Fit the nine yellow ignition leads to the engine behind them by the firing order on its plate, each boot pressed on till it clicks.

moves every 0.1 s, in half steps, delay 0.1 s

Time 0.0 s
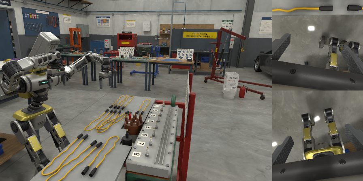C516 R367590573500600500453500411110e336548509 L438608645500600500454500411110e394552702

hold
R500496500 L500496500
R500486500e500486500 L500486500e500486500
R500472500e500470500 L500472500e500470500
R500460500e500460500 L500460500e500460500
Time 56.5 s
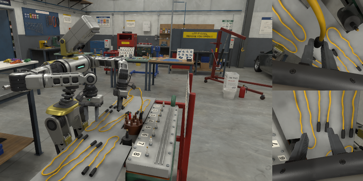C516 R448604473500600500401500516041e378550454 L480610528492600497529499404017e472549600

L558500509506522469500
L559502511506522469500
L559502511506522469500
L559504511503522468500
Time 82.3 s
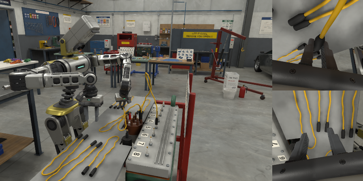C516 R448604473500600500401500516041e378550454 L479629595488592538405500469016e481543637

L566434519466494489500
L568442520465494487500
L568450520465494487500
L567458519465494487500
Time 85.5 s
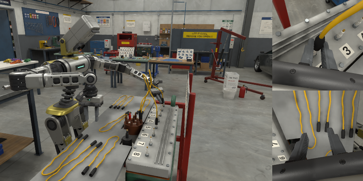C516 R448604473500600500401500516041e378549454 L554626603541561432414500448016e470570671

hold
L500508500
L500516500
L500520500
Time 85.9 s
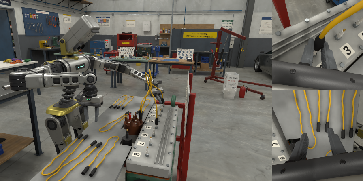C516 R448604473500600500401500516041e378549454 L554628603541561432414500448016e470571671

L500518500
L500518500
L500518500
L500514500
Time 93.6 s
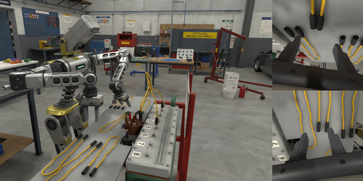C516 R448604473500600500401500516041e378549454 L484631599534582545421500561068e480541629

hold
L495512495507498494490
L490524493514494490476
L489530489518490489500
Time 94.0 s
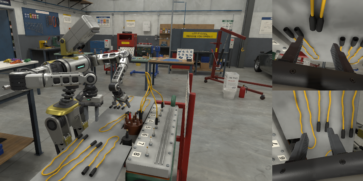C516 R448604473500600500401500516041e378549454 L483634598537579549419500559044e480544623

L489532489519488486486
L487534491519490486500
L487534491518492489497
L490534493512494492500
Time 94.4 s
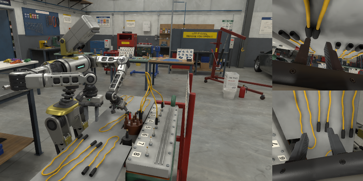C516 R448604473500600500401500516041e378549454 L480641596539567563415500553027e477554611

L495532495507496496500
L498528499
L498524501
L491514507
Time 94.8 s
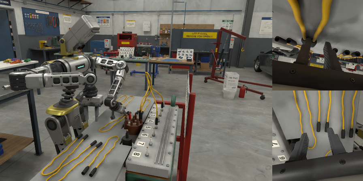C516 R448604473500600500401500516041e378549454 L479647596539565566414500551027e476560607

L482504511
L477500515
L477498513
L482488511
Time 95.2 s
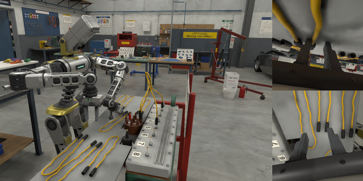C516 R448604473500600500401500516041e378549454 L475648598539565565414500551027e476561608

L491478507500500500515
L507474509
L520472511500500500527
L528476513
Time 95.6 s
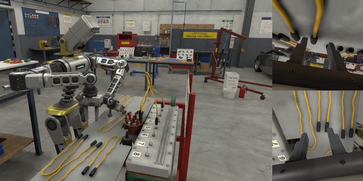C516 R448604473500600500401500516041e378549454 L476642600539565565414500551060e477556611

L528482513
L519490509
L507496502
hold
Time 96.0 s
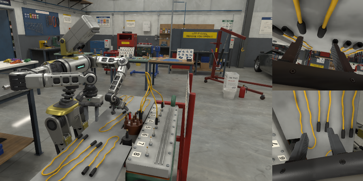C516 R448604473500600500401500516041e378549454 L480640602539565565414500551060e478554614

hold
L502516514500492500473
L503532526500488500472
L502538520500492500500
L500534506500496500500
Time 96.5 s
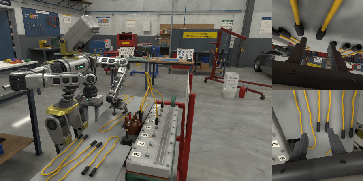C516 R448604473500600500401500516041e378549454 L480644605536565567412500547032e479558615

L498522501
hold
hold
L500500500500500500468
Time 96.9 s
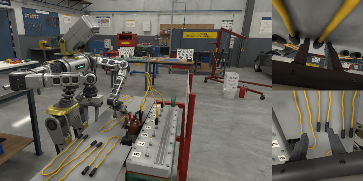C516 R448604473500600500401500516041e378549454 L480648606535565568411500546032e479560615

hold
hold
hold
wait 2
L500472500
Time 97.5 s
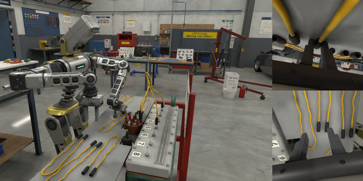C516 R448604473500600500401500516041e378549454 L480648606535565568411500546016e479560615

L500442500498500501500
L496426495489500505500
L493424490480498510500
L490432486473498514500
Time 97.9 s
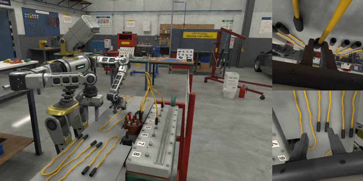C516 R448604473500600500401500516041e378549454 L480636605533569564411501546016e480548622

L489446484469498517500
L487454483467498517500
L489454482467498517500
L489452482466498518500
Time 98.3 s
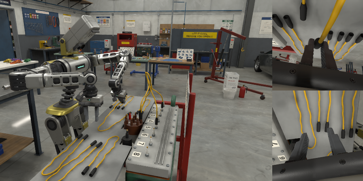C516 R448604473500600500401500516041e378549454 L477624601523586546410500544016e480539638

L489452482466498518500
L487454483465498516500
L488454480465498516500
L491456482465498516500
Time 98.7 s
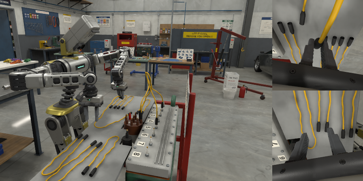C516 R448604473500600500401500516041e378549454 L474613597511597522410501543016e477536654

L495460481467496517500
L501468481467496517500
L509474479465496516500
L517482479464494514500
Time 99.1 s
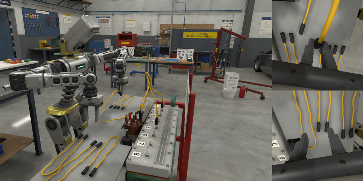C516 R448604473500600500401500516041e378549454 L474605593499600498409500541016e473538667

L527488478464492514500
L539500477464490514500e486528533
L549512476464490514500e490528524
L559522475466490512500e495538518
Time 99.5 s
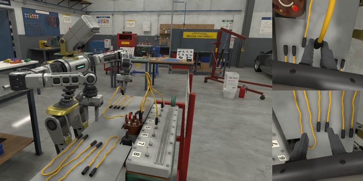C516 R448604473500600500401500516041e378550454 L481604588489595471406500535016e470544674

L568528475466488512500e500546508
L574530473465488510500
L575532471465488510500
L565542465471492508500
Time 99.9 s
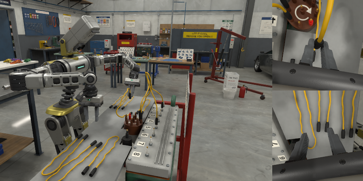C516 R448604473500600500401500516041e378550454 L496610583485583447404500527016e471554674

L550552457476496505500
L523552450
L498546449e516524460
L487530447e514510463
